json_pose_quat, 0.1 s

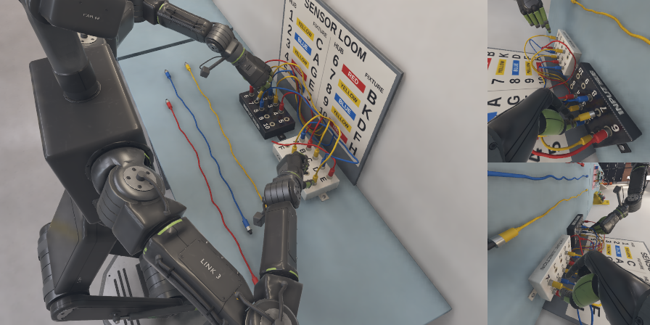R 467 -166 90, 77 -2 -64, -1 100 -4, 12, tips 15 28 124, 15 66 125, 6 43 74, -10 41 66, -22 39 60. L 522 194 96, 58 21 -79, -21 97 11, 0, tips 15 -40 126, 16 -55 127, 6 -45 63, -10 -43 56, -22 -41 51. Base. Camera 76 -614 896, 26 55 -79, 91 -42 0
{"right": {"position": [0.467, -0.166, 0.090], "rotation": [0.424, -0.012, 0.906, -0.017], "gripper": 0.012, "thumb": [0.015, 0.028, 0.124], "index": [0.015, 0.066, 0.125], "middle": [0.006, 0.043, 0.074], "ring": [-0.010, 0.041, 0.066], "little": [-0.022, 0.039, 0.060]}, "left": {"position": [0.522, 0.194, 0.096], "rotation": [0.314, -0.081, 0.942, 0.085], "gripper": 0.000, "thumb": [0.015, -0.040, 0.126], "index": [0.016, -0.055, 0.127], "middle": [0.006, -0.045, 0.063], "ring": [-0.010, -0.043, 0.056], "little": [-0.022, -0.041, 0.051]}, "base": [0.000, 0.000, 0.000]}

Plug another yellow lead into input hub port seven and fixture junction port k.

{"right": {"rotation": [0.423, -0.012, 0.906, -0.017], "little": [-0.021, 0.039, 0.060]}, "left": {"position": [0.520, 0.194, 0.094], "rotation": [0.321, -0.083, 0.940, 0.083], "thumb": [0.016, -0.058, 0.120], "index": [0.019, -0.037, 0.120], "ring": [-0.011, -0.043, 0.056], "little": [-0.021, -0.041, 0.051]}}
